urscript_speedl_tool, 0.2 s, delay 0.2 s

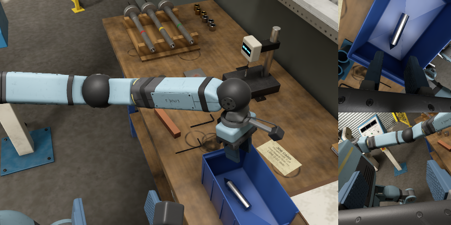R -77 401 215, -35 13 93, 90 31 30, 94. L 171 639 504, 17 97 -16, -73 2 -69, 36. Camera 816, -1 70 71, 100 1 0

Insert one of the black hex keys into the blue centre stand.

speedl(in_tool([0.000, 0.000, 0.001, 0.00, 0.00, 0.00]), a=5) # right
rq_move(0) # right
speedl(in_tool([-0.131, -0.053, -0.010, 0.22, 0.04, -0.67]), a=5) # left
rq_move(158) # left
